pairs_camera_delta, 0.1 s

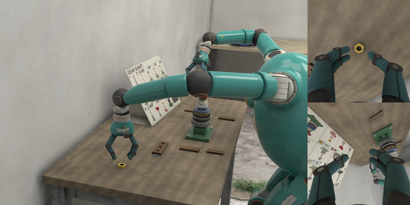R 201 -122 2140, -38 90 -20, 71 14 -69, 50, tips 0 -34 145, 12 33 146, -12 34 147. L -123 205 1623, -2 95 31, -97 6 -24, 43, tips 0 31 145, 12 -29 146, -12 -29 146. Camera 766, 3 -95 -32

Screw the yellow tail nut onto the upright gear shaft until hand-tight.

R: position x=+0 y=+0 z=+0 grip=+1 thumb thumb_x=+0 thumb_y=+0 thumb_z=+0 index index_x=+0 index_y=+0 index_z=+0 middle middle_x=+0 middle_y=+0 middle_z=+0 | L: position x=+0 y=+17 z=+5 rotation rx=+0.6 ry=+0.4 rz=+0.5 grip=-4 thumb thumb_x=+0 thumb_y=-4 thumb_z=+0 index index_x=+0 index_y=+2 index_z=+0 middle middle_x=+0 middle_y=+3 middle_z=+0
